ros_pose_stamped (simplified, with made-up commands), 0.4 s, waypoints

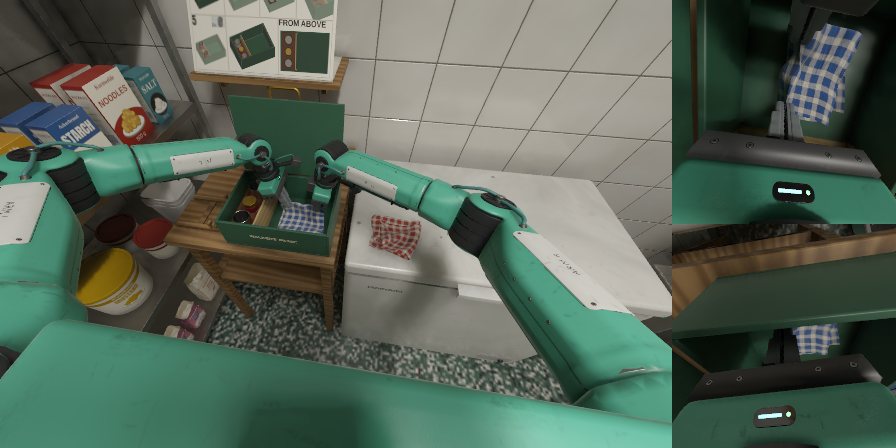R 652 154 60, 3 26 -97, -100 -4 -4, 2. L 654 252 61, 4 -26 -96, -100 -1 -4, 3. Base. Head 9 52. Camera 132 14 653, 61 9 -79, 15 -99 0
right_pose: {position: {x: 0.6517, y: 0.1542, z: 0.0597}, orientation: {x: -0.716, y: 0.686, z: 0.079, w: 0.105}}
right_gripper: {position: 0.0024}
left_pose: {position: {x: 0.6543, y: 0.2523, z: 0.0610}, orientation: {x: 0.703, y: -0.698, z: 0.107, w: 0.080}}
left_gripper: {position: 0.0025}
base: {forward: 0.0000, left: 0.0000, turn_left: 0.000}
head: {pan: 0.150, tilt: 0.901}

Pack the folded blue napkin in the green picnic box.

right_pose: {position: {x: 0.6581, y: 0.1531, z: 0.0482}, orientation: {x: -0.718, y: 0.682, z: 0.058, w: 0.127}}
right_gripper: {position: 0.0000}
left_pose: {position: {x: 0.6611, y: 0.2530, z: 0.0488}, orientation: {x: 0.699, y: -0.701, z: 0.128, w: 0.056}}
left_gripper: {position: 0.0006}
base: {forward: 0.0000, left: 0.0001, turn_left: 0.000}
